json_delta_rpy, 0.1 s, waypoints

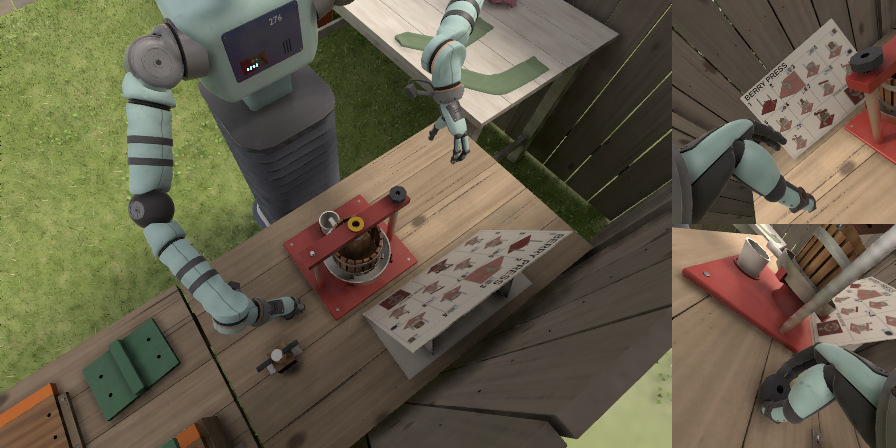R 520 -289 20, 0 0 -100, 32 95 1, 35, tips 13 14 104, 18 62 105, 4 61 106. L 471 230 252, 0 -14 -99, -100 0 0, 70, tips 12 3 105, 18 -80 106, 3 -81 105. Base. Camera 789 -261 966, -38 21 -90, 57 82 -5

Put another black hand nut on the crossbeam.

{"right": {"position": {"x": -0.3, "y": 0.1, "z": 0.5}, "grip": 0.22, "thumb": {"thumb_x": 1.2, "thumb_y": 18.3, "thumb_z": -3.3}, "index": {"index_x": -0.8, "index_y": -11.5, "index_z": -2.1}, "middle": {"middle_x": 0.0, "middle_y": -5.1, "middle_z": -1.3}}, "left": {"position": {"x": 0.0, "y": 0.1, "z": 0.0}, "rotation": {"roll": 0.5, "pitch": 0.6, "yaw": -0.4}, "thumb": {"thumb_x": 0.1, "thumb_y": -0.1, "thumb_z": 0.0}, "index": {"index_x": 0.0, "index_y": -0.2, "index_z": 0.0}, "middle": {"middle_x": -0.5, "middle_y": 0.0, "middle_z": -0.1}}, "base": {"forward": -0.2, "left": 0.0, "turn_left": 0.0}}
